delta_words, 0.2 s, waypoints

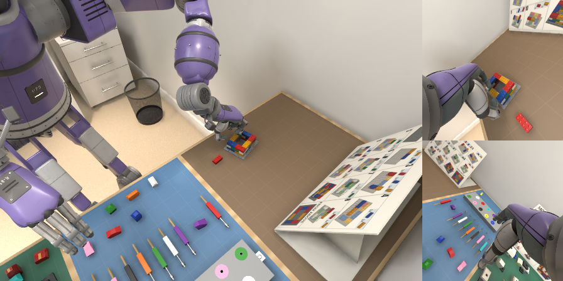R -284 430 200, 0 100 0, 85 0 -52, 96, tips 15 -12 123, 21 106 124, 4 106 125, -13 107 122. L 41 602 552, 0 100 1, -87 0 -49, 18, tips 17 -24 107, 17 -70 108, 7 -44 74, -10 -40 66. Base. Camera 655, -3 75 67, 100 4 0

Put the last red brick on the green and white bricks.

R right 0 L left 14 near 17 cw 22 close 1t500501500i500501500m500500500r500500500 B500500500
